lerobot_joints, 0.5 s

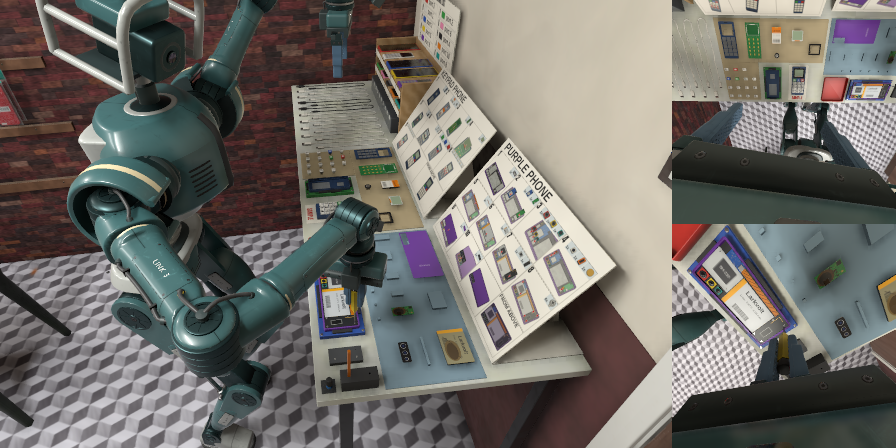R joints 85 47 -84 105 -93 93 157, 453 -200 97, 0 0 -100, 98 -17 0, 13. L joints 155 46 -123 94 -47 106 -139, 382 263 400, 0 0 -100, 0 -100 0, 110. Torso joints 388. Base. Camera 488 -760 776, -9 75 -65, 99 11 -2
{"right_j1.pos": 84.7, "right_j2.pos": 46.8, "right_j3.pos": -84.0, "right_j4.pos": 104.6, "right_j5.pos": -93.1, "right_j6.pos": 93.2, "right_j7.pos": 157.4, "right_grip.pos": 12, "left_j1.pos": 155.2, "left_j2.pos": 45.5, "left_j3.pos": -123.2, "left_j4.pos": 93.5, "left_j5.pos": -47.1, "left_j6.pos": 105.8, "left_j7.pos": -139.2, "left_grip.pos": 100, "t1.pos": 388.4, "forward.pos": 0.0, "left.pos": 0.0, "turn_left.pos": 0.0}

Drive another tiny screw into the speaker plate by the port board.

{"right_j1.pos": 85.2, "right_j2.pos": 47.0, "right_j3.pos": -84.5, "right_j4.pos": 104.9, "right_j5.pos": -92.8, "right_j6.pos": 92.9, "right_j7.pos": 98.8, "right_grip.pos": 0, "left_j1.pos": 155.2, "left_j2.pos": 45.6, "left_j3.pos": -123.3, "left_j4.pos": 93.8, "left_j5.pos": -47.2, "left_j6.pos": 105.6, "left_j7.pos": -139.1, "left_grip.pos": 100, "t1.pos": 389.9, "forward.pos": 0.1, "left.pos": 0.0, "turn_left.pos": 0.0}
